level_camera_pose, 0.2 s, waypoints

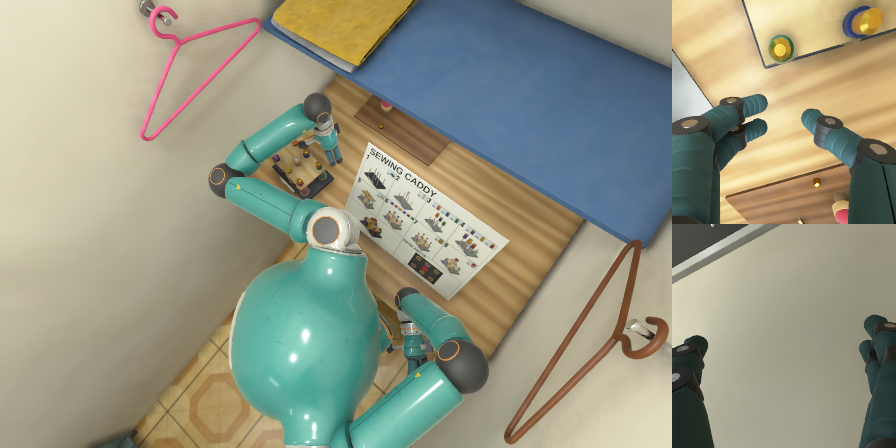R 88 964 -159, 6 1 -100, 36 93 4, 126, tips 0 -75 146, 12 74 147, -12 74 147. L -138 955 527, 1 100 -1, -39 1 92, 28, tips 0 24 146, 12 -22 147, -12 -22 147. Base. Camera 1073, -12 95 29, 99 13 0
R522741210506501400536593504126t500500500i500500500m500500500 L466739382501600499461501592028t500500500i500500500m500500500 B500500500

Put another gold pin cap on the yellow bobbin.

R522741210507502400536593504126 L475743391502600500459501591028
